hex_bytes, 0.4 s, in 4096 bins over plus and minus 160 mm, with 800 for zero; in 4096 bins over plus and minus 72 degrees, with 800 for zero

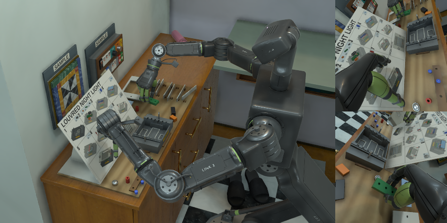R -69 1100 1547, 1 100 -1, -54 0 -84, 23, tips 15 27 124, 24 65 125, 7 66 125, -10 41 57, -22 41 51. L -184 1035 1153, 0 100 0, 18 0 -98, 96, tips 15 12 123, 21 -106 124, 4 -106 125, -13 -107 122, -28 -104 102. Base. Camera 1181, 1 61 80, 100 -2 0

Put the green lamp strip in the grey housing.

86D9F775A7FB7FD9D8E91800800800800800800800800800800800800800800800800800800800800800000800800800800800800800800800800800800800800800800800800
